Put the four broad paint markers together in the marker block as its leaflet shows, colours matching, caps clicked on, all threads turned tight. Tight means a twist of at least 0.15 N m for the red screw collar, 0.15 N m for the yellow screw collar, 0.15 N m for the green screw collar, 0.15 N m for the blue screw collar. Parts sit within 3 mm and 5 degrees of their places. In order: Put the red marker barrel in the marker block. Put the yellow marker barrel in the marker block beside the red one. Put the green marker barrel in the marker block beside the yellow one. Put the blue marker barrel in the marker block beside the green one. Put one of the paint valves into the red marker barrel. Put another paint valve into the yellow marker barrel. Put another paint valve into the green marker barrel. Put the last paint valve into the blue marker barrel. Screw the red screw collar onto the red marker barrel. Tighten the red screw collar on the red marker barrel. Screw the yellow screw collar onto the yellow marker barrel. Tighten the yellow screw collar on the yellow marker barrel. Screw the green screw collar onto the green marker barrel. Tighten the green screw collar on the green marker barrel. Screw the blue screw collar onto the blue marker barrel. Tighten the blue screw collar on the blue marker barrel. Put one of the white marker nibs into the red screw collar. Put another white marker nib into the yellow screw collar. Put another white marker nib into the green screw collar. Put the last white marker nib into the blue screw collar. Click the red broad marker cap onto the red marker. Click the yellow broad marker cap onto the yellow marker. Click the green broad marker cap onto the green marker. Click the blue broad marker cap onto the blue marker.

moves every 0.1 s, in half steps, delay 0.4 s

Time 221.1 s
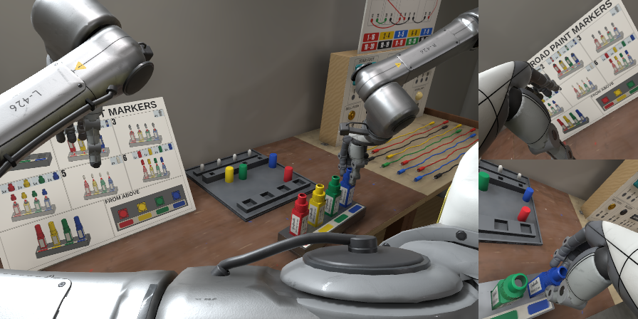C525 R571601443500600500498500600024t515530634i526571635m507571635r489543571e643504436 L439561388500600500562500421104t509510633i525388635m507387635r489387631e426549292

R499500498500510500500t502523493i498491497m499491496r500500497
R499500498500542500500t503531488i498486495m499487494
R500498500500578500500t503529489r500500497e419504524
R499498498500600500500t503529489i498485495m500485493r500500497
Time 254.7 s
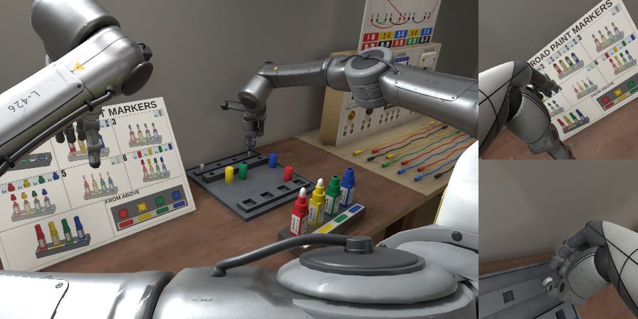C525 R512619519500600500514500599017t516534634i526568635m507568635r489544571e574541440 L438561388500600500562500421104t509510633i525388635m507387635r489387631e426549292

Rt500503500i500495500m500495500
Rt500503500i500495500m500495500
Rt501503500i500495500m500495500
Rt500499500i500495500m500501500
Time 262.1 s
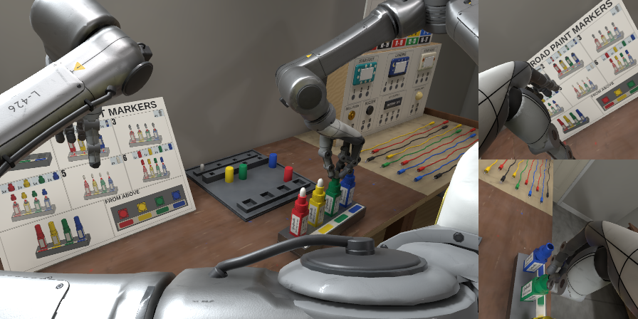C525 R560593432505600499595495532005t517539634i526560635m507561635r489547560e602500439 L438561388500600500562500421104t509510633i525388635m507387635r489387631e426549292

Rr500499506
Rm500503500
R502496499t500499500i499501500r500499506
R500478500r500499505
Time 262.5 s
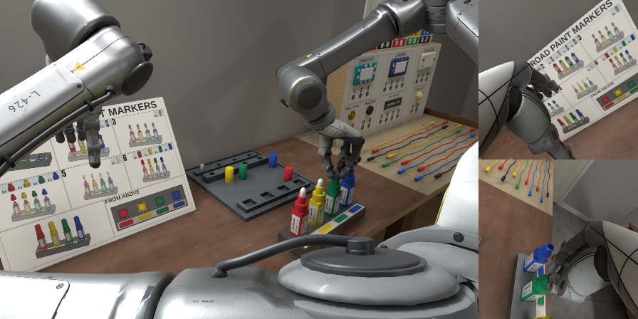C525 R560593432505600499595495532009t516537634i526563635m507563635r489547560e602500439 L438561388500600500562500421104t509510633i525388635m507387635r489387631e426549292

R498460501500498500500t500498500i499502500m500501500r500498504
R485458511500488500500i500502500m500502500r500499503
R469470522500476500500
R457482528500468500500e472488492
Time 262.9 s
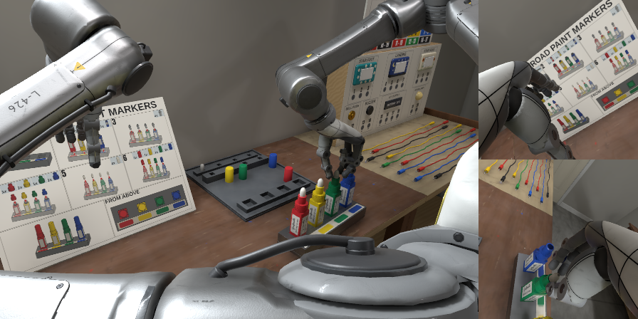C525 R560592432505600499595495532019t516533634i526568635m507568635r489545568e603500439 L438561388500600500562500421104t509510633i525388635m507387635r489387631e426549292

R455490531501464502500e472490492
R457494530503462501500
R459496530503462503500
R457498530501462504500
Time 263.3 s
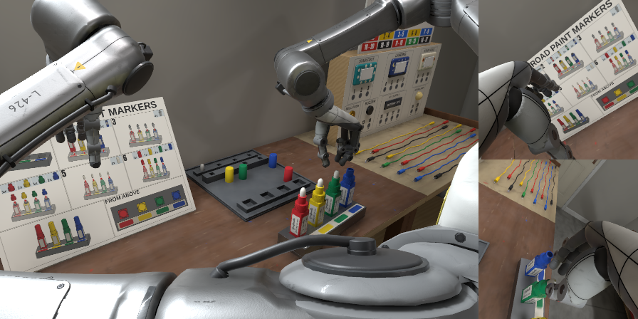C525 R555585436505600499590496542022t515531634i525570635m507570635r489544571e601496437 L439561388500600500562500421104t509510633i525388635m507387635r489387631e426549292

R457500530501462502500
R457502530501464502500
R457502530501464504500
R458502532501462504500
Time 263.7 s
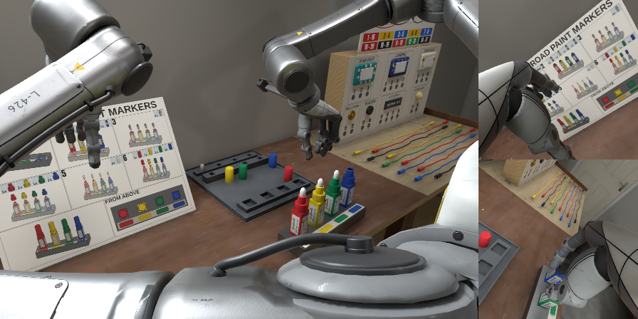C525 R545584442504600501576496565022t515531634i526570635m507570635r489544571e598495436 L438561388500600500562500421104t509510633i525388635m507387635r489387631e426549292

R458502532501462502500
R458504532501462502500
R457506530501462504500
R457506530501462504500
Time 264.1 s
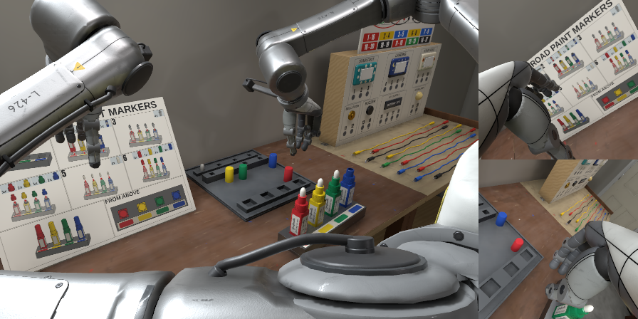C525 R536585449503600501557497582022t515531634i526570635m507570635r489544571e596496436 L438561388500600500562500421104t509510633i525388635m507387635r489387631e426549292

R459504530501464502500
R459506530501464502500
R457508530499462504500e495514506
R458508532499462504500
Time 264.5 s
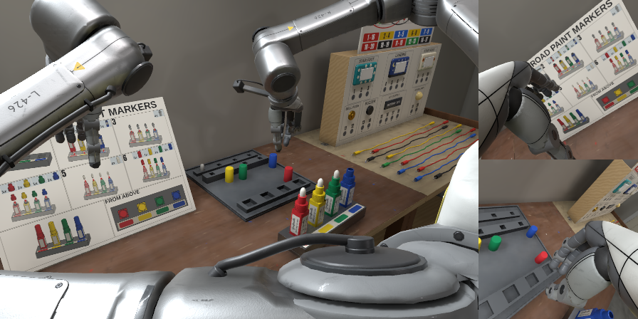C525 R526586456502600501532498595022t515531634i526570635m507570635r489544571e595498437 L438561388500600500562500421104t509510633i525388635m507387635r489387631e426549292

R458508532501462502500
R459508530501462502500
R459510530499462503500
R460510532499464504500
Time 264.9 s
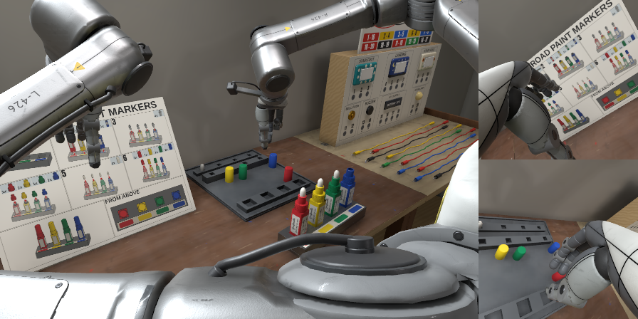C525 R516587463501600501503499600022t515531634i526570635m507570635r489544571e594500438 L438561388500600500562500421104t509510633i525388635m507387635r489387631e426548292

R458510532499464504500
R454514534499466503500
R447518538501472502500
R434524548501482502500
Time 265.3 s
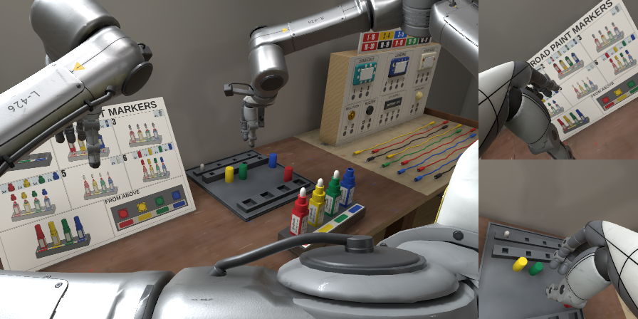C525 R508589469501600500480500598022t515531634i526570635m507570635r489544571e594505440 L438561388500600500562500421104t509510633i525388635m507387635r489387631e426548292

R421532556
R418540558
R425546553
R440552542
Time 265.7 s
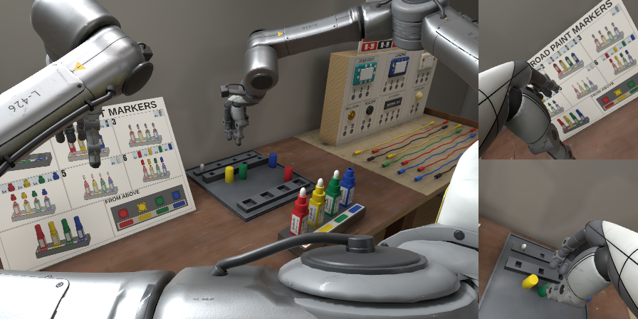C525 R495593478501600500458501591022t515531634i526570635m507570635r489544571e588513441 L439561388500600500562500421104t509510633i525388635m507387635r489387631e426548292

R457554530
R476548518
R492538507
R500522500
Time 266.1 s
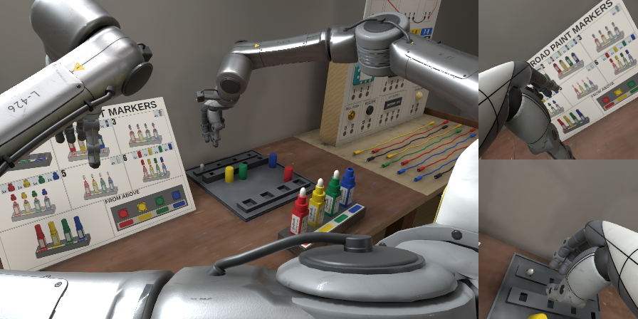C525 R479602489501600499457502590023t515531634i526570635m507570635r489544571e570529438 L438561388500600500562500421104t509510633i525388635m507387635r489387631e426548292

hold
hold
R504500499
R504502499t500502500i500499500m500498500
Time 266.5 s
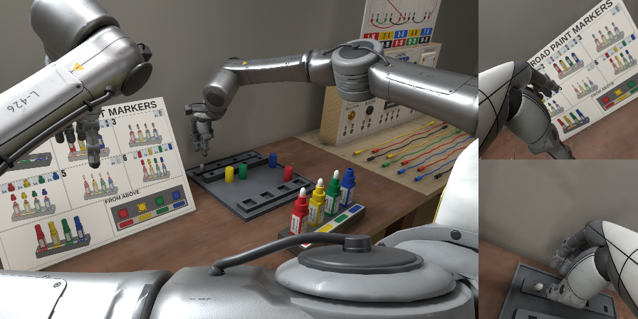C525 R476610492501600499457501591023t515531634i526570635m507570635r489544571e565536435 L438561388500600500562500421104t509510633i525388635m507387635r489387631e426548292

R505516494501500502500m500499500
R505530490t500507498i500497499m499497499r500500498
R504540492t500502500i500498500m500498500r500499500
R503538495t500503500m500498500r500500499
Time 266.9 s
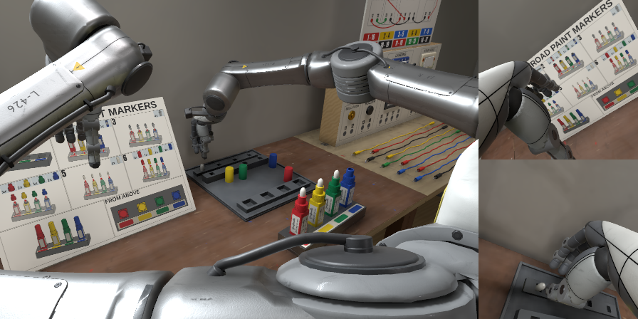C525 R476611492500600500458500591022t515531634i526570635m507570635r489544571e565537435 L438561388500600500562500421104t509510633i525388635m507387635r489387631e426548292

R503530497t499497501i500501501m500500501r500500501
R504520499t500501500i500497500m500497500
R503508497t501503500i500495500m500495500
R503502497i500494500m500495500
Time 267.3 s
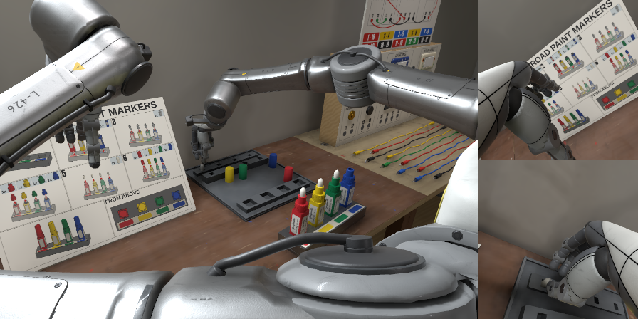C525 R476619491500600500458500591016t516535634i526567635m507567635r489543571e564540435 L438561388500600500562500421104t509510633i525388635m507387635r489387631e426548292

Rt501503500i500495500m500495500
Rt500503500i500495500m500495500
Ri500494500m500495500
Rt500499500i500494500m500500499
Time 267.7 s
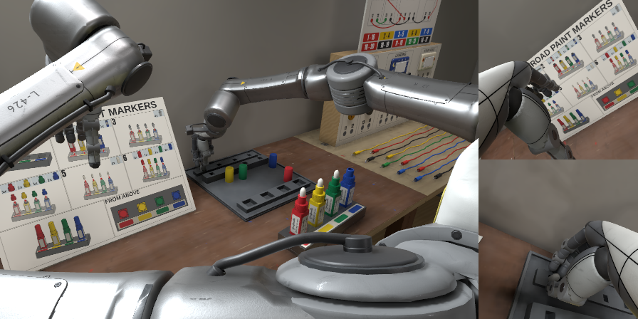C525 R476622490500600500458500591011t516537634i526564635m507564635r489543571e564542435 L438561388500600500562500421104t509510633i525388635m507387635r489387631e426548292

Rt500502499i499499499m500498499
Rt501508498i499499499m500496498r500500498
Rt501510497r500500497
Rt501508498i500498499r500500497
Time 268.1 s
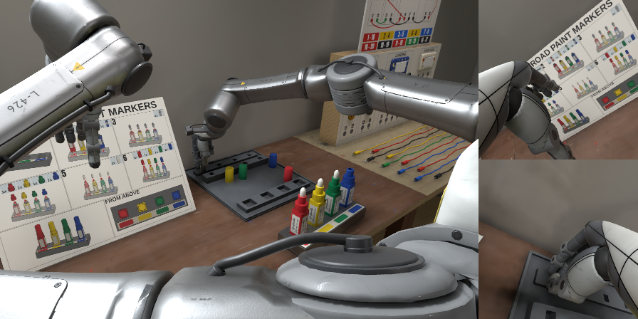C525 R476622491500600500458500591005t516538634i526558636m507560636r489543571e564542435 L438561388500600500562500421104t509510633i525388635m507387635r489387631e426548292

Rt500507498i499496498m499495498r500500497
R505496496t500507498r500500497
Rt500507498i499497499r500500497
hold
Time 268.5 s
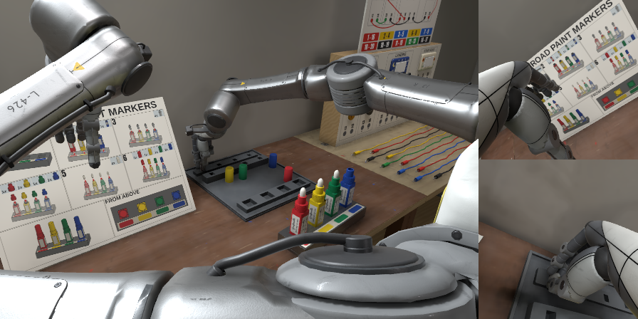C525 R476622491500600500458500591004t517540634i525559636m507560636r489544569e564542435 L438561388500600500562500421104t509510633i525388635m507387635r489387631e426548292

Rt500507498r500501497
hold
R503484497
R505464496501502502500t500507498r500501498
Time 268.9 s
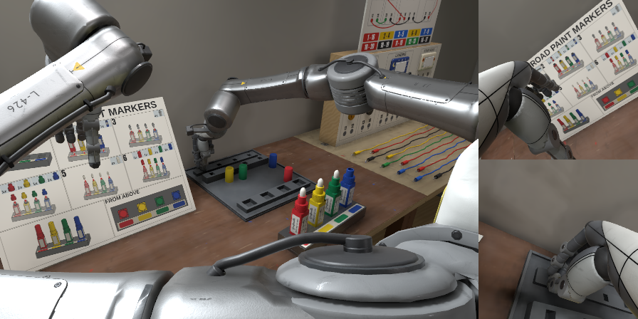C525 R476622490500600500458500591003t517539634i525558635m507559636r489544565e564542435 L438561388500600500562500421104t509510633i525388635m507387635r489387631e426548292

R518444490501510502500t500507498
R538434482500524500500t500507498r500501498
R556434472500534500500t500508498r500501499
R567442466500540500500t500509497m500495497
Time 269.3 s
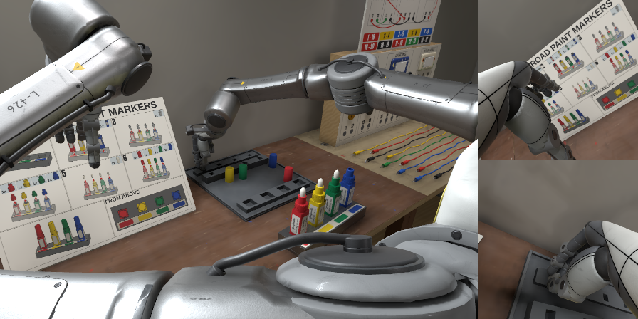C525 R476619490499600500458499591003t517539634i525558635m507559636r489545563e565540436 L438561388500600500562500421104t509510633i525388635m507387635r489387631e426548292

R574450462499540498500t500510497i499496498m500494497e530432501
R576456461499540498500t500510497r500501499e527438498
R578460461499540498500t500510497
R578464461499540496500t500510497
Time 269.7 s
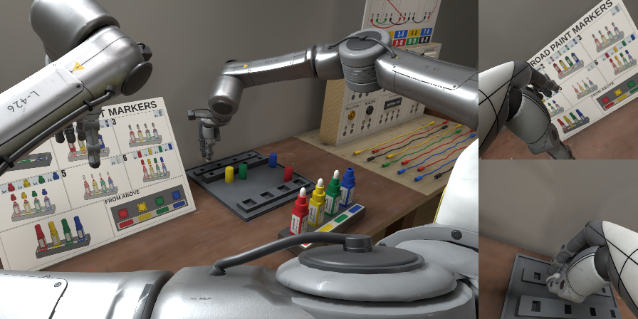C525 R484608486498600501474498597003t517540634i525558635m507559636r489546561e572524438 L438561388500600500562500421104t509510633i525388635m507387635r489387631e426548292

R580466460497540497500t500510497
R582470459497540497500t500510497
R582472459499540496500t499510497
R579472458499540496500t499510497
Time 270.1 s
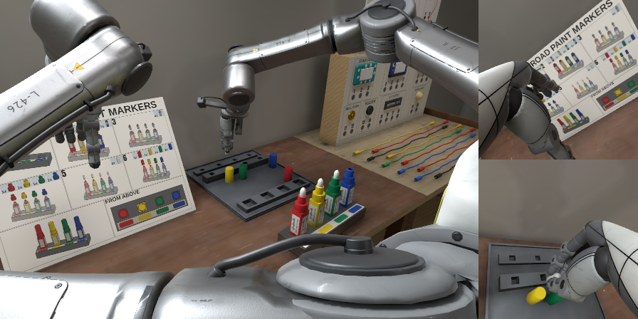C525 R501598478498600503506497600003t517540634i525558635m507559635r489547560e580511438 L438561388500600500562500421104t509510633i525388635m507387635r489387631e426549292

R579474458499540498500t499510497
R581474457499540498500t499510497
R583478459497540497500t499510497e529476497
R582478459497540497500t499510497e530478497
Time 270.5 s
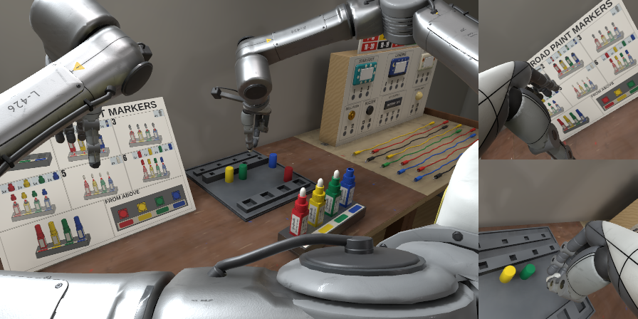C525 R515593471499600503530498595003t517540634i525558635m507559635r489547560e588503438 L438561388500600500562500421104t509510633i525388635m507387635r489387631e426549292

R581480457499540496500t499510497
R583480457499540496500t499510497
R583482459499540496500t499510497
R583484459499540498500t499510496
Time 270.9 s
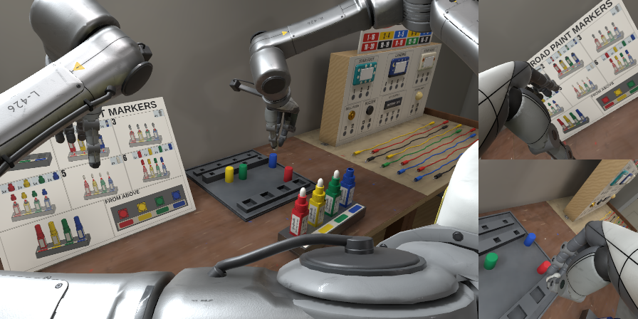C525 R531588462499600503556498583003t517540634i525558635m507559635r489547560e596497437 L438561388500600500562500421104t509510633i525388635m507387635r489387631e426548292

R583488457499540498500t499510496
R583490457497540497500t499510497
R581494457497540497500t499510497i499496499e544498501
R578502461497538497500t499510497m499493497e542500499
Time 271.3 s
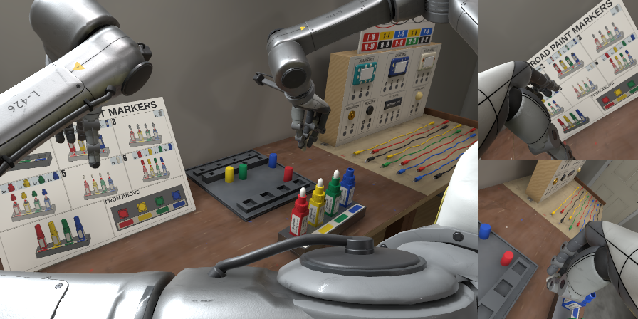C525 R550584453501600504579497562003t517540634i525558635m507559635r489547560e605495437 L438561388500600500562500421104t509510633i525388635m507387635r489387631e426549292

R561512468497530497500t499510497
R538524480497518499500t499510497
R516524491t498510497
Rt498506498i500498499m500495498
